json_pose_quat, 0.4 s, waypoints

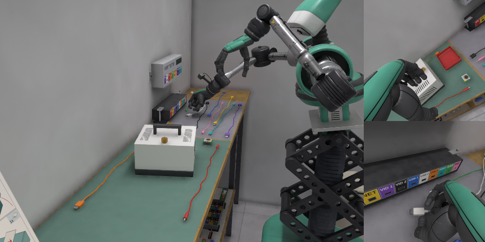R 618 -103 29, 35 29 -89, 64 -77 0, 10, tips 18 29 106, 17 65 108, 7 43 74, -10 40 66, -21 39 60. L 373 332 308, 0 0 -100, -100 0 0, 61, tips 15 -9 125, 21 -85 126, 4 -85 125, -12 -86 122, -27 -87 110. Base. Camera 218 1621 538, 24 -92 -30, -97 -26 1
{"right": {"position": [0.618, -0.103, 0.029], "rotation": [0.081, -0.914, -0.332, -0.220], "gripper": 0.010, "thumb": [0.018, 0.029, 0.106], "index": [0.017, 0.065, 0.108], "middle": [0.007, 0.043, 0.074], "ring": [-0.010, 0.040, 0.066], "little": [-0.021, 0.039, 0.060]}, "left": {"position": [0.373, 0.332, 0.308], "rotation": [0.000, 0.707, -0.707, 0.000], "gripper": 0.061, "thumb": [0.015, -0.009, 0.125], "index": [0.021, -0.085, 0.126], "middle": [0.004, -0.085, 0.125], "ring": [-0.012, -0.086, 0.122], "little": [-0.027, -0.087, 0.110]}, "base": [0.000, 0.000, 0.000]}

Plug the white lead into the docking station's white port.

{"right": {"position": [0.615, -0.096, 0.026], "rotation": [0.093, -0.895, -0.379, -0.216], "gripper": 0.011, "index": [0.018, 0.066, 0.108], "middle": [0.006, 0.044, 0.073], "little": [-0.021, 0.040, 0.059]}, "left": {"index": [0.021, -0.084, 0.126], "middle": [0.004, -0.084, 0.125], "little": [-0.027, -0.087, 0.109]}}
